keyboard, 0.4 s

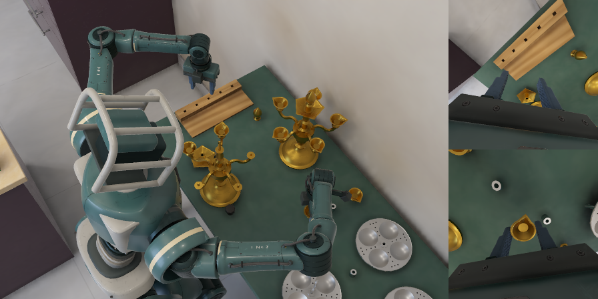R 272 1563 715, -1 100 0, 7 0 -100, 46. L -78 1467 1131, 1 100 0, 94 -1 -34, 59. Base. Camera 2403, 0 86 52, 100 0 0

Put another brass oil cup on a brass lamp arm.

R> a84 r71 w7 e16 x2
